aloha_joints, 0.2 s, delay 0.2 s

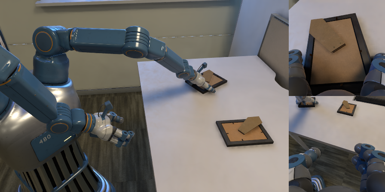R joints -17 51 1 125 143 37 -101, 437 126 145, 40 75 -53, 88 -47 0, 66, tips 0 -45 116, 15 44 118, -15 43 118. L joints 22 75 -58 68 18 -2 122, 443 731 22, 19 74 -65, 94 -32 -9, 115, tips 0 83 109, 15 -77 114, -15 -82 110. Torso joints 155. Camera 844 -246 712, -50 61 -61, 77 63 -1
[0.386, 1.300, -1.007, 1.190, 0.306, -0.039, 2.123, 1.00, 0.000, 0.083, 0.109, 0.015, -0.077, 0.114, -0.015, -0.082, 0.110, -0.299, 0.882, 0.017, 2.190, 2.494, 0.649, -1.770, 0.57, 0.000, -0.045, 0.116, 0.015, 0.044, 0.118, -0.015, 0.043, 0.118, 0.155]

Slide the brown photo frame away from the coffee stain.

[0.383, 1.291, -1.007, 1.197, 0.304, -0.039, 2.118, 1.00, 0.000, 0.084, 0.108, 0.015, -0.078, 0.113, -0.015, -0.083, 0.110, -0.299, 0.882, 0.017, 2.190, 2.495, 0.649, -1.770, 0.58, 0.000, -0.045, 0.115, 0.015, 0.044, 0.118, -0.015, 0.044, 0.118, 0.155]
